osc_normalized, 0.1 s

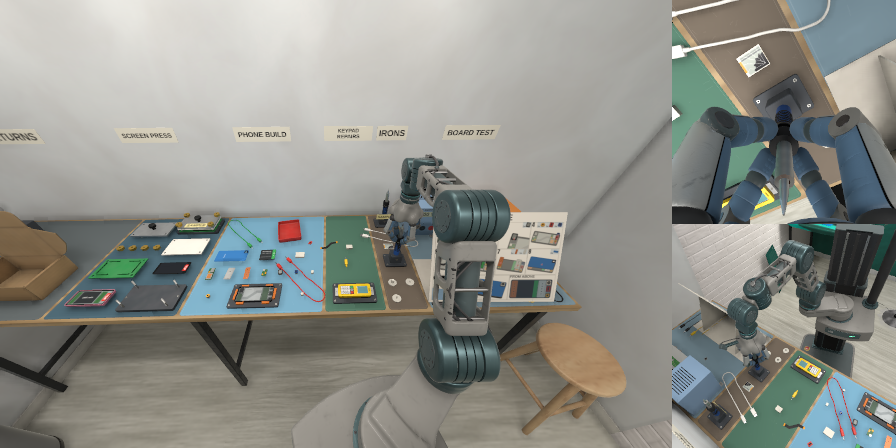R 515 -289 952, 0 0 -100, -100 6 0, 24, tips 0 -22 157, 21 0 157, 0 21 157, -22 0 156. Camera 21 134 1499, 73 -26 -63, -33 -94 0

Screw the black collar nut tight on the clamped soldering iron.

[-0.003, 0.000, 0.002, 0.000, 0.000, 0.296, 0.45, 0.000, -0.028, 0.000, 0.035, 0.000, 0.001, 0.000, 0.034, 0.000, -0.025, 0.000, 0.000]
